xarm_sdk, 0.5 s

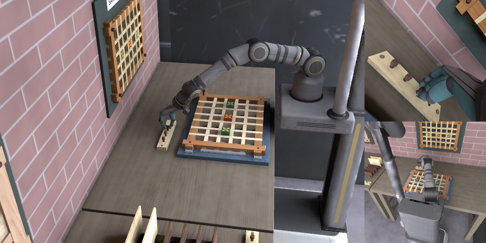R 656 215 22, 0 0 -100, 100 0 0, 8, tips 13 29 104, 18 49 105, 4 50 105. Base. Camera 281 1778 1072, 16 -83 -54, -98 -18 -2
arm.set_servo_cartesian([656.3, 214.9, 21.8, 180.0, -0.2, 89.9])
arm.set_gripper_position(85)
arm.move_thumb(12.9, 29.2, 104.1)
arm.move_index(17.7, 49.4, 105.1)
arm.move_middle(3.5, 50.4, 105.2)
base.move(0.0, 0.0, 0.0)

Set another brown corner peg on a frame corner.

arm.set_servo_cartesian([654.1, 216.4, 61.8, 180.0, -0.2, 89.9])
arm.set_gripper_position(0)
arm.move_thumb(13.4, 33.9, 102.6)
arm.move_index(17.3, 46.2, 104.2)
arm.move_middle(3.6, 48.1, 104.4)
